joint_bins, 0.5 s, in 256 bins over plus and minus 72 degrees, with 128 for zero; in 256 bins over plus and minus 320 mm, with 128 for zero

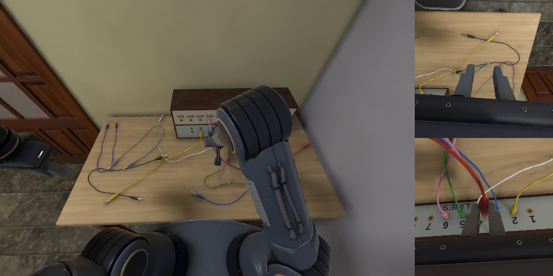R joints -53 53 -38 110 -11 6 36, 512 -42 131, 50 1 -87, -3 100 0, 12. L joints -16 -28 -24 109 -30 88 -11, 239 393 382, 11 0 -99, 4 100 1, 28. Torso joints 586. Base. Head 0 52. Camera 46 2 772, 61 0 -79, 0 -100 0

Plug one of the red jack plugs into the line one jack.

125 153 137 92 126 146 149 0 128 128 128 128 128 128 128 66 128 128 128 128 128 128
